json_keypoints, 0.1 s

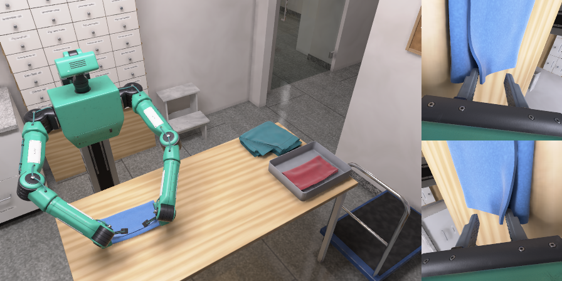R 599 -159 48, -67 6 -74, 74 -6 -67, 44. L 622 114 49, -69 6 -72, -72 6 69, 44. Base. Camera 1702 -224 1369, -67 40 -62, 52 85 -1
{"right": {"points": [679.5, -165.9, 136.8, 575.4, -157.3, 69.7, 622.7, -161.1, 26.5]}, "left": {"points": [704.3, 106.5, 136.5, 598.8, 115.5, 71.5, 645.0, 111.7, 27.5]}, "base": [0.0, 0.0, 0.000]}

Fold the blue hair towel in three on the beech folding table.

{"right": {"points": [688.4, -166.6, 142.7, 585.0, -158.2, 74.4, 632.7, -162.2, 31.8]}, "left": {"points": [712.8, 105.0, 143.0, 608.6, 114.2, 76.1, 655.5, 110.5, 32.9]}}
